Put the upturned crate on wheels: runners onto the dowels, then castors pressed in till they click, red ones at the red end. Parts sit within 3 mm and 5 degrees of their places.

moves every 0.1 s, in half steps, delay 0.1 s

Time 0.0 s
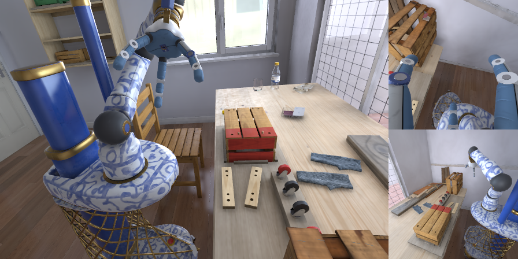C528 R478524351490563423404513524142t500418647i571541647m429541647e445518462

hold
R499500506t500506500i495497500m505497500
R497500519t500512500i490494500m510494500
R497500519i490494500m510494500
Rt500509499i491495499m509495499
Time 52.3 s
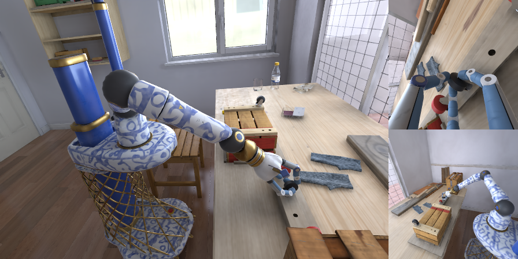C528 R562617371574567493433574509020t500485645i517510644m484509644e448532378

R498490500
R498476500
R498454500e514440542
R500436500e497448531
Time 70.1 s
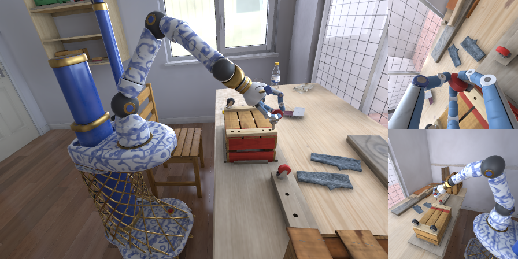C528 R566577424576565492436576508019t500486645i517510645m483510645e460498472

R503518538
R501522518
R501514504
hold
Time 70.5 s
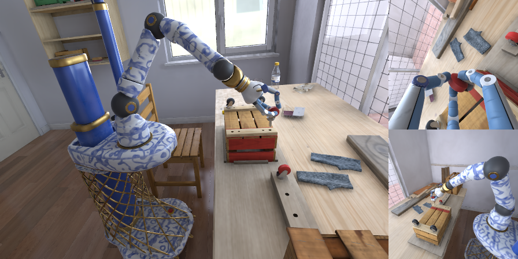C528 R566581431576565492436576508019t500486645i517510645m483510645e460500476

hold
R502506500501498504500
R506512499501498506500
R506514499
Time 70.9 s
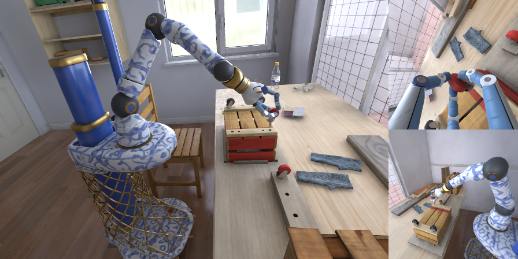C528 R566582431575566493434575508019t500486645i517510645m483510645e462500475

R502512498
R498510500
R498510500
hold
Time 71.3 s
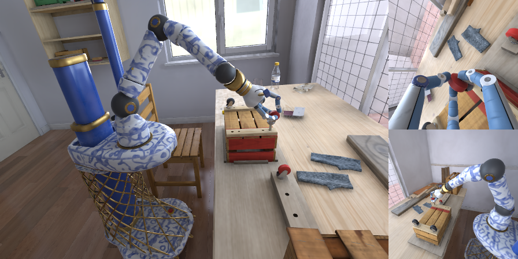C528 R567585431574567493434575508019t500486645i517510645m483510645e463502476

R500502500
hold
Rt500513493i484489490
R500500500t500517491i479486487m522486486
R500510500t500528481i466480472m535479471
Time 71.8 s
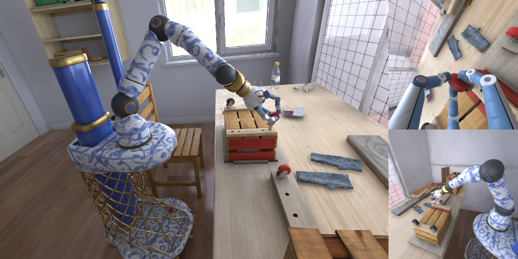C528 R567586431574567493434575508019t500486645i517509644m483510645e464502476

R500522500t500533475i461477463m539476462
R500526500
R498522498m539477462
R498520498
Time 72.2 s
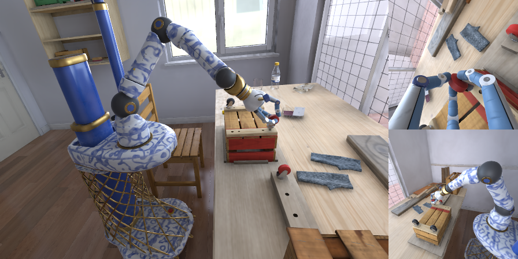C528 R567590431574567493434575508017t500488644i516508644m484509644e466504477

R500522500
R498522500
R498528500500500502500
R500530500t500535473i461481464m539481463
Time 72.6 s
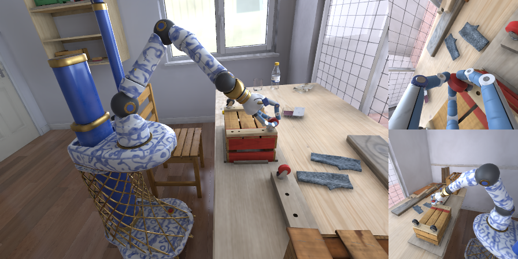C528 R567593431575566493435575508017t500484645i516505643m484505643e468506478

R500532500
R500532500
R500528500
R502516500i462485466m539484465
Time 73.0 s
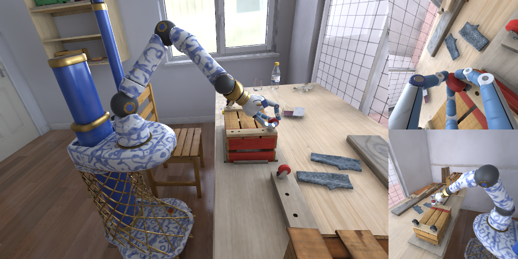C528 R566593431576565493435576508018t500482645i516502642m484503642e469507479

R502504500
R502496500
R502492500
R500494500t500535474i461482464m539481463
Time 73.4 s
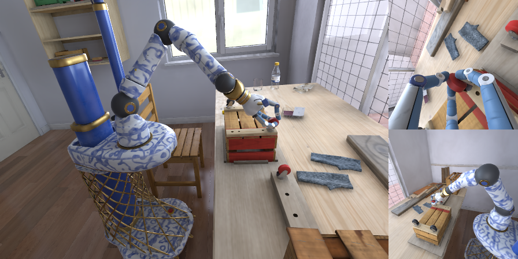C528 R567593431574566493434575508017t500485644i516505643m484506643e467505477

hold
Rt500533476i461480463m539479462
hold
Rt500526483i468483474m532482474
Rt500510496i487493494m513493494
Rt500499500i500500501m500500501
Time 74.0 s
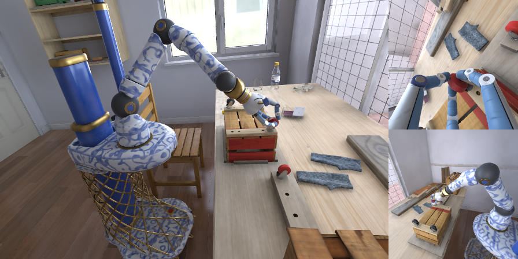C528 R567592431574567493433574508017t500485645i516506644m484507644e467505477

Rt500499500i501500500m499500500
Rt500499499i501500499m499500499
Rt500498499i501501499m499500499
Rt500497499i502501499m498501499
Rt500497500
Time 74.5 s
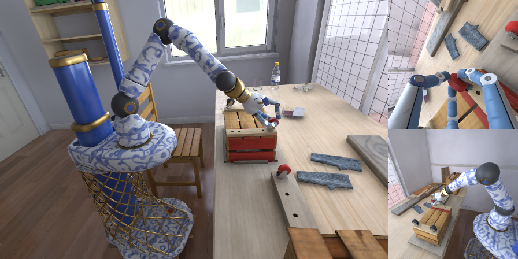C528 R567592431574567493434574508023t500483644i519508644m481508644e467505477

Ri501501500m499501500
Rt500496501i501502501m499502501
R498496500t500493502i503504502m496504502
R490476500t500488502i508507502m492507502
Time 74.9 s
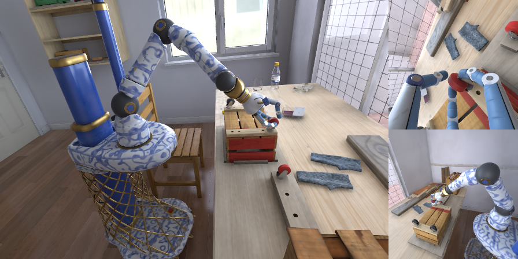C528 R567592431574567493434574508030t500478645i521510645m479510645e467505477

R479454498t500494502i504504502m496504502
R467438484t500493501i506504501m495504501e448456473
R459438463500500502500i503503501e447456465
R462470434501502504500m497502500e479476461
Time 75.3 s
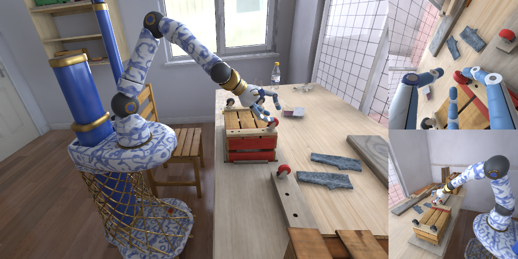C528 R560580427574567493433574508047t500468647i527515646m473515647e457496472

R470506410e518500466
R480532400501500504500e549520469
R484546401e565532466
R490560408501500504500e573542465
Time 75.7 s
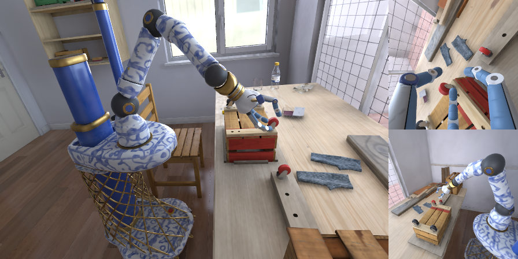C528 R555585407572569494432573508050t500467647i528516647m471516647e465499464

R498570421e575550464
R505578438e571558467
R508580456500500502500e564558472
R510572474e552552483
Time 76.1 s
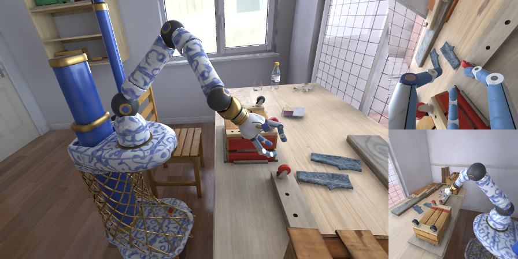C528 R556601393571570494430571509050t500467647i528516647m471516647e480511457

R512560486
R509544494
R508530501
R504516499
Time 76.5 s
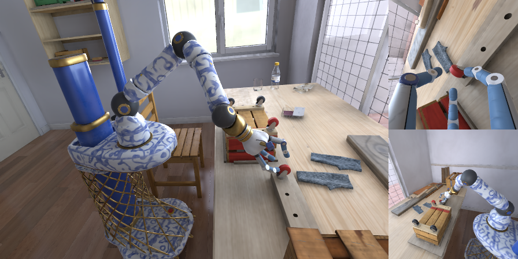C528 R558612392571570494430571509050t500467647i528516647m471516647e487518455

hold
hold
hold
hold
R510510500t500504500i497498500m502499500
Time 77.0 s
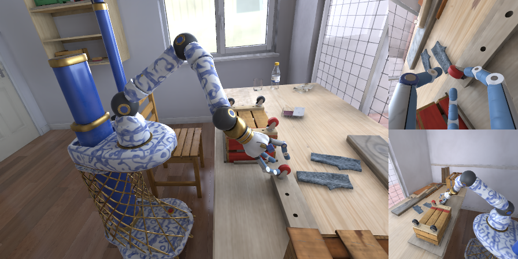C528 R558612391571570494430571509050t500467647i528516647m471516647e487519455

R522520498498502502500t500506500i495497500m504498500
R524524498
R522520498t500501500i499499500m501499500
R516516497t500505498i494496498m506497498
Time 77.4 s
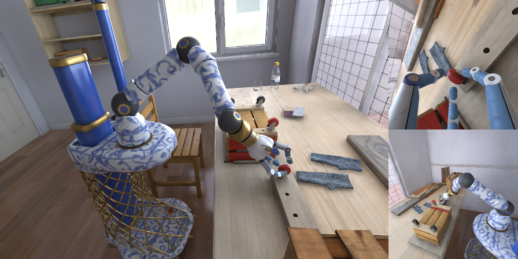C528 R562617391570571493430570509040t500473647i524514647m475515646e490523454

R512512498t500500499i499500500m502499500
R506506499
Rt500498501i502501501
hold
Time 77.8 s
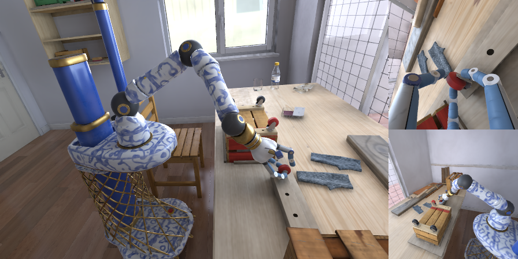C528 R564619391570571493430570509038t500473647i523513647m476514646e491525454

Rt500501500i498498500m502499500
Rt500505500i495497500m504498500
hold
Rt500504500i495497500m504498500
Rt500505500i495497500m504497500
Rt500505500i495497500m504497500
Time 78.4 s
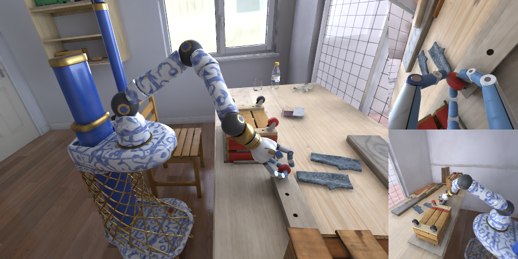C528 R564619391570571493430571509028t500478646i518510647m480512647e491525454

Ri499500499m499500500
Rt500503499i494497497m505498498
Rt500509496i486493493m513493494
Rt500515492i479488488m522488488
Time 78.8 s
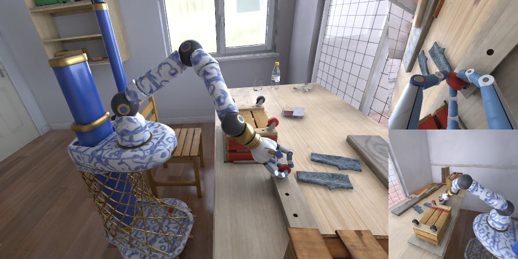C528 R564619391570571493430571509024t500481647i517509647m481511647e491525454

Rt500516492i478487487m523487487
hold
Ri478489487m522489487
hold
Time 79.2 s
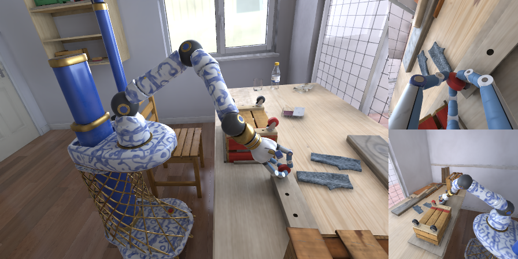C528 R564619391570571493430571509021t500482646i515508646m482509646e491525454

hold
R500488500
R500474500
R498454500
R498440500
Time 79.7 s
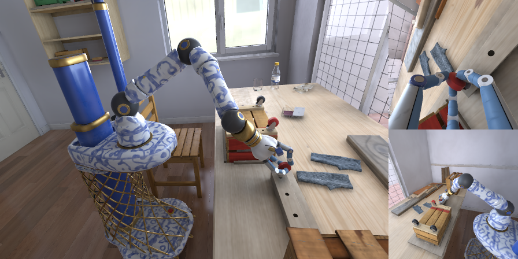C528 R564613391570571493430571509021t500482646i515508646m482510646e489521454

R493424507
R485416519e455446522
R470422538
R455436555
